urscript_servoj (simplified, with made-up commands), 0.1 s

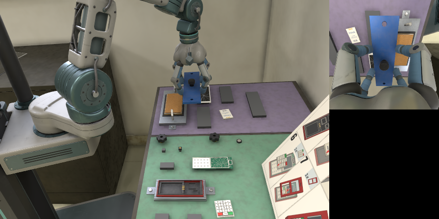R joints 45 -72 18 107 1 55 -91, 511 46 95, 1 0 -100, -46 89 -1, 81, tips 0 -50 157, 51 0 157, 0 50 157, -50 0 157. Torso joints 538. Base. Camera 260 -788 579, 14 82 -55, 97 -23 -9
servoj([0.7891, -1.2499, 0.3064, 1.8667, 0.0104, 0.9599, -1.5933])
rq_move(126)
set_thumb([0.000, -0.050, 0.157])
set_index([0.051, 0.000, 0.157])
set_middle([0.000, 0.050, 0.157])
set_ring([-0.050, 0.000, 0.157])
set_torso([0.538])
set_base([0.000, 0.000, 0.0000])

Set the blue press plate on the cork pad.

servoj([0.8005, -1.3549, 0.2181, 2.0122, 0.0000, 0.9102, -1.4925])
rq_move(149)
set_thumb([0.000, -0.035, 0.154])
set_index([0.026, 0.000, 0.151])
set_middle([0.000, 0.027, 0.152])
set_ring([-0.027, 0.000, 0.152])
